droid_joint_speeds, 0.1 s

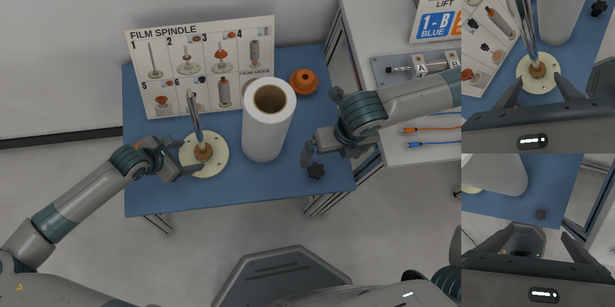R joints 101 37 -90 132 -79 89 -84, 431 -131 212, 0 0 -100, -1 -100 0, 128. L joints 73 65 -87 121 81 -48 -7, 556 229 79, 27 -50 -82, -87 -49 1, 85. Torso joints 506. Camera 180 165 1096, 33 -5 -94, -19 -98 -1

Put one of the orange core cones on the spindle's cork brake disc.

[0.00, 0.00, 0.00, 0.00, 0.00, 0.00, 0.00, 0.00, 0.09, 0.13, 0.09, -0.21, 0.47, -0.11, -0.52, 0.10, 0.000]
